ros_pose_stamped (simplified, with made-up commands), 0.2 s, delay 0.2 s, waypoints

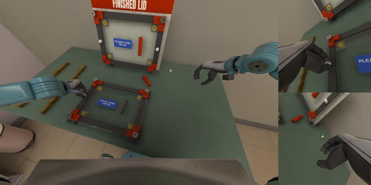R 492 -321 139, 0 0 -100, 95 30 -1, 30, tips 15 24 124, 24 70 125, 7 69 126. L 457 320 59, 1 0 -100, -97 -26 0, 8, tips 16 -35 125, 24 -58 126, 6 -58 125. Base. Head 0 55. Camera 161 0 500, 57 0 -82, 0 -100 0
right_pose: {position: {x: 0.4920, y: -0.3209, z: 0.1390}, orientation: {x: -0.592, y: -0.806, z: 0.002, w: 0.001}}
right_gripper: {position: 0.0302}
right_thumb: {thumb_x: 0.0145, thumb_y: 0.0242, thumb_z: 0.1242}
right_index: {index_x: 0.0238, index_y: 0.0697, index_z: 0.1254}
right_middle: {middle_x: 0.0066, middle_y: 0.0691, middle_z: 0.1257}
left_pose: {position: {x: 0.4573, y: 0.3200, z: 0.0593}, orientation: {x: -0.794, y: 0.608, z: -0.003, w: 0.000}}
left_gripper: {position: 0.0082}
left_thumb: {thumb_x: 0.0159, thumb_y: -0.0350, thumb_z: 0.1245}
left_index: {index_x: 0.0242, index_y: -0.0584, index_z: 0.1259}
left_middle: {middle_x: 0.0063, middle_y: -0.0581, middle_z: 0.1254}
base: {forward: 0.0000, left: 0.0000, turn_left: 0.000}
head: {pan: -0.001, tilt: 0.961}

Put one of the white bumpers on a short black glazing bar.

right_pose: {position: {x: 0.4922, y: -0.3211, z: 0.1386}, orientation: {x: -0.592, y: -0.806, z: 0.002, w: 0.001}}
right_thumb: {thumb_x: 0.0139, thumb_y: 0.0238, thumb_z: 0.1242}
right_index: {index_x: 0.0238, index_y: 0.0696, index_z: 0.1254}
right_middle: {middle_x: 0.0067, middle_y: 0.0690, middle_z: 0.1258}
left_pose: {position: {x: 0.4553, y: 0.3180, z: 0.0573}, orientation: {x: -0.793, y: 0.609, z: -0.001, w: 0.001}}
left_gripper: {position: 0.0000}
left_thumb: {thumb_x: 0.0174, thumb_y: -0.0487, thumb_z: 0.1204}
left_index: {index_x: 0.0230, index_y: -0.0524, index_z: 0.1233}
left_middle: {middle_x: 0.0060, middle_y: -0.0521, middle_z: 0.1226}
base: {forward: 0.0000, left: 0.0001, turn_left: 0.000}
head: {pan: 0.001, tilt: 0.961}
